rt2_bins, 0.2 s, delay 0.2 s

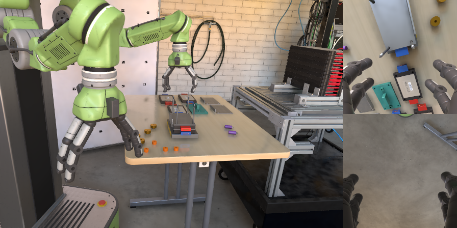R 410 -423 840, 0 0 -100, 61 79 0, 126, tips 18 -74 147, 18 74 147, -18 74 147, -18 -74 147. L 485 177 851, 8 1 -100, -100 2 -8, 96, tips 19 60 147, 18 -52 147, -18 -52 147, -18 52 147. Base. Camera 606 -846 1099, -14 93 -33, 98 17 5

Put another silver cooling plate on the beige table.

0 128 128 128 128 128 128 0 128 128 128 128 128 128 128 128 128 128 128 128 122 103 127 129 126 146 123 128 124 128 128 134 128 128 134 128 128 122 128 128 128 128
